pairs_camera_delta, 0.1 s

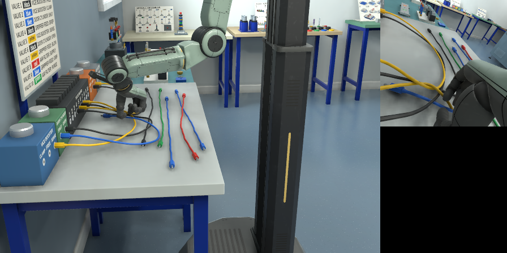R -232 -37 1507, -17 85 49, 51 -35 78, 6, tips 22 38 129, 24 75 131, 8 52 89, -14 48 80. Base. Camera 1357, -1 -94 -35

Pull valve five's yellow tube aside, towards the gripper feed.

position x=-1 y=+9 z=+4 grip=-1 thumb thumb_x=+0 thumb_y=+0 thumb_z=+0 index index_x=+0 index_y=+0 index_z=+0 middle middle_x=+0 middle_y=+0 middle_z=+0 ring ring_x=+0 ring_y=+0 ring_z=+0 | base forward=+0 left=+0 turn_left=+0.0
